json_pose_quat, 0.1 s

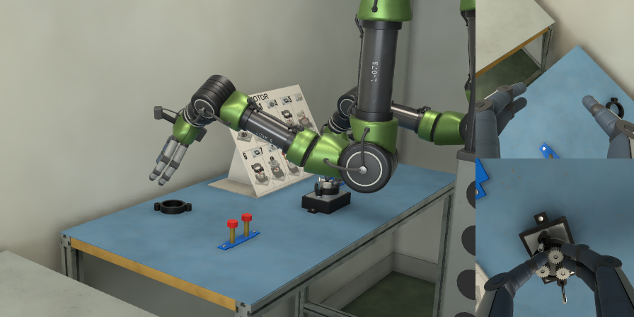R 417 -218 79, -2 0 -100, -97 24 2, 20, tips 0 -19 145, 12 18 146, -12 18 146. L 540 330 205, 47 28 -84, 67 -73 14, 79, tips 0 49 146, 12 -48 147, -12 -47 147. Base. Camera -541 1368 646, 61 -74 -27, -77 -64 1
{"right": {"position": [0.417, -0.218, 0.079], "rotation": [0.005, 0.618, -0.787, -0.007], "gripper": 0.020, "thumb": [0.000, -0.019, 0.145], "index": [0.012, 0.018, 0.146], "middle": [-0.012, 0.018, 0.146]}, "left": {"position": [0.540, 0.330, 0.205], "rotation": [0.040, -0.886, -0.368, -0.280], "gripper": 0.079, "thumb": [0.000, 0.049, 0.146], "index": [0.012, -0.048, 0.147], "middle": [-0.012, -0.047, 0.147]}, "base": [0.000, 0.000, 0.000]}

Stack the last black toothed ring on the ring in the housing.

{"right": {"position": [0.420, -0.225, 0.106], "rotation": [0.005, 0.593, -0.805, -0.007], "gripper": 0.044, "thumb": [0.000, -0.032, 0.145], "index": [0.012, 0.031, 0.146], "middle": [-0.012, 0.031, 0.146]}, "left": {"position": [0.578, 0.283, 0.180], "rotation": [0.017, -0.884, -0.415, -0.214], "gripper": 0.080, "middle": [-0.012, -0.048, 0.147]}}
